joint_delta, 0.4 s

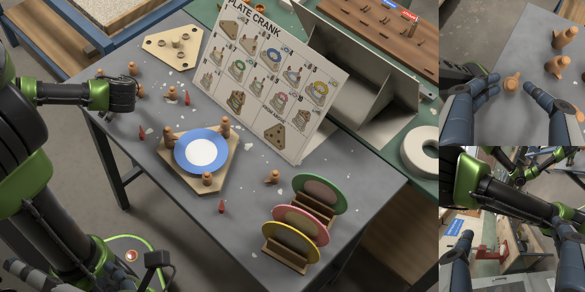R joints 57 9 128 20 115 -14, 121 -346 1420, -52 79 -32, 55 2 -83, 126, tips 0 -75 146, 12 74 147, -12 74 147. L joints -7 -25 97 -51 -71 -123, 240 328 884, -35 36 -87, 72 69 0, 38, tips 0 28 145, 12 -27 147, -12 -27 146. Torso joints 835. Base. Camera 228 -602 2019, 19 51 -84, 94 -35 0

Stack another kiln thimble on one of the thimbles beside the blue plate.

L499503491498502505494t500495500i500505500m500504500 B500500500
